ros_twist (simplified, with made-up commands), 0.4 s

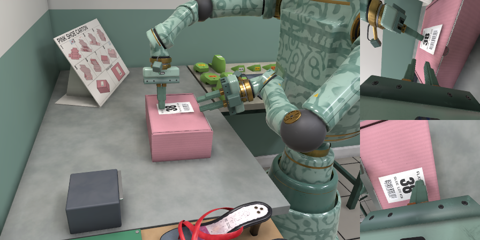R 552 -58 110, 1 20 -98, 100 -3 0, 0. L 437 12 139, 93 -16 -33, -33 1 -94, 22. Base. Camera 682 825 534, -19 -86 -47, -98 20 3

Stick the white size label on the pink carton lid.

right_twist: {linear: {x: -0.106, y: 0.003, z: 0.001}, angular: {x: 0.00, y: 0.00, z: 0.00}}
right_gripper: {position: 0.000}
left_twist: {linear: {x: 0.091, y: 0.231, z: 0.043}, angular: {x: 0.03, y: 0.47, z: 0.01}}
left_gripper: {position: 0.040}
cmd_vel: {linear: {x: 0.000, y: 0.000}, angular: {z: 0.000}}
